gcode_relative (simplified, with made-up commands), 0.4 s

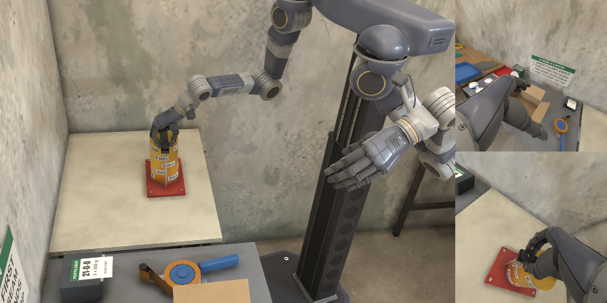R 482 -242 212, -1 1 -100, 95 -32 -1, 21, tips 14 29 124, 23 67 125, 5 64 124, -10 43 56, -22 42 51. L 277 393 552, 50 -50 -71, -78 -62 -11, 96, tips 15 12 123, 21 -106 124, 4 -106 125, -13 -107 122, -28 -104 102. Base. Camera 828 1007 1132, -34 -73 -59, -92 38 7

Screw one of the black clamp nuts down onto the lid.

T1 G91 G1 X-0.9 Y0.0 Z-0.9 A0.2 B0.1 C-37.9 S6.8
T2 G91 G1 X0.5 Y0.0 Z-0.1
